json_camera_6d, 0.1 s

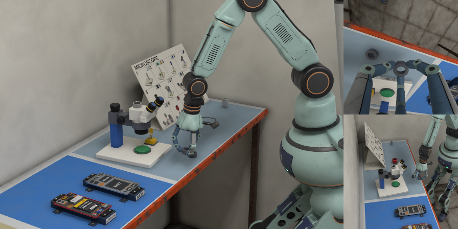R 54 126 2010, -10 91 39, -66 23 -71, 28, tips 0 -22 146, 19 11 146, -19 11 146. Base. Camera 1683, -1 -93 -37
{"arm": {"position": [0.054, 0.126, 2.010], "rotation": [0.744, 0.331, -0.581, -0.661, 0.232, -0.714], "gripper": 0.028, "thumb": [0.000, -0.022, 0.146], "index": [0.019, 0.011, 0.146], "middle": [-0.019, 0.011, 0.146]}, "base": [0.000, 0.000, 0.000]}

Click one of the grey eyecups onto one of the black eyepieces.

{"arm": {"position": [0.045, 0.078, 1.994], "rotation": [0.696, 0.440, -0.567, -0.683, 0.164, -0.711], "gripper": 0.013, "thumb": [0.000, -0.012, 0.142], "index": [0.007, 0.004, 0.140], "middle": [-0.007, 0.004, 0.140]}, "base": [0.000, 0.000, 0.000]}
